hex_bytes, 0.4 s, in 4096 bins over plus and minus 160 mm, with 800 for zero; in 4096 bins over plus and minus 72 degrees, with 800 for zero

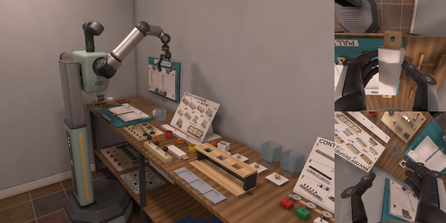R -15 336 2032, -1 100 0, -96 -1 26, 69, tips 0 -44 145, 23 43 146, 0 42 147, -23 43 147. L -643 668 2352, 0 100 -1, -50 1 87, 49, tips 0 34 144, 23 -32 147, 0 -32 146, -23 -33 147. Base. Camera 1619, 0 32 95, 100 0 0

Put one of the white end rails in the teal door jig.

7FC7FD8048008008007598008008008008008008008008008008008008D686CA0780480378FBA0800800800800800800800800800800800800800800800
